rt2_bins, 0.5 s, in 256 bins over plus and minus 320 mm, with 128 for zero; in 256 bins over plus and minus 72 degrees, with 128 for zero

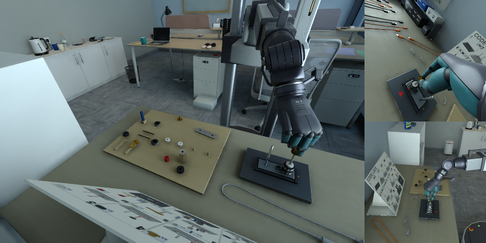R 668 193 120, -4 8 -100, 87 50 1, 0, tips 16 40 122, 16 63 122, 7 33 73, -8 29 66, -17 31 58. Base. Camera 1068 87 443, -70 -40 -59, -46 89 -6

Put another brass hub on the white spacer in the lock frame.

0 128 128 125 128 128 128 254 128 128 128 128 128 128 128 128 128 128 128 128 128 128 128 128 128 128
